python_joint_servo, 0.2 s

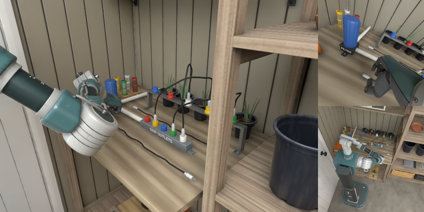R joints 42 23 -73 102 16 -69 79, 500 83 38, -2 27 -96, 100 4 -1, 14, tips 17 26 107, 17 68 108, 6 44 74, -10 40 66, -22 39 59. Torso joints 749. Base. Camera 113 -748 480, 57 71 -41, 78 -63 -2
arm.servo_j([0.735, 0.408, -1.272, 1.788, 0.279, -1.200, 1.375])
arm.gripper.move(0.014)
arm.move_thumb(0.017, 0.026, 0.107)
arm.move_index(0.017, 0.068, 0.108)
arm.move_middle(0.006, 0.044, 0.074)
arm.move_ring(-0.010, 0.040, 0.066)
arm.move_little(-0.022, 0.039, 0.059)
torso.move(0.749)
base.move(0.000, 0.000, 0.000)

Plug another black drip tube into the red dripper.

arm.servo_j([0.704, 0.402, -1.286, 1.746, 0.232, -1.146, 1.404])
arm.gripper.move(0.015)
arm.move_thumb(0.018, 0.026, 0.106)
arm.move_little(-0.021, 0.039, 0.059)
